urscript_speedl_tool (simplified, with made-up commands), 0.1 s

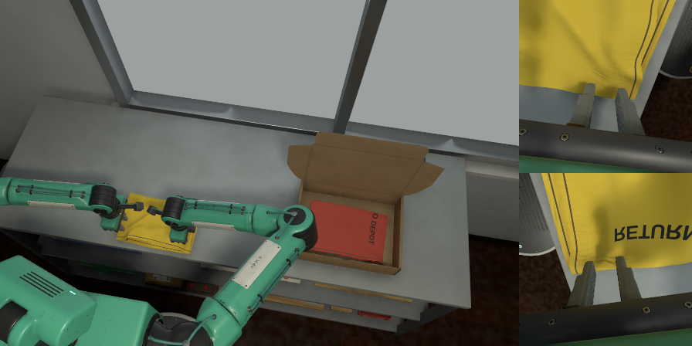R -246 1414 490, -1 100 1, 15 0 99, 26. L -462 1413 529, 0 100 1, -15 1 -99, 26. Base. Camera 1457, 0 89 45, 100 0 0

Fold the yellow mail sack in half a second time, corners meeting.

right: speedl(in_tool([0.012, 0.002, 0.059, 0.00, 0.00, 0.00]), a=5)
right: rq_move(196)
left: speedl(in_tool([0.012, -0.004, 0.058, 0.00, 0.00, 0.00]), a=5)
left: rq_move(195)
set_base([0.000, 0.000, 0.00])
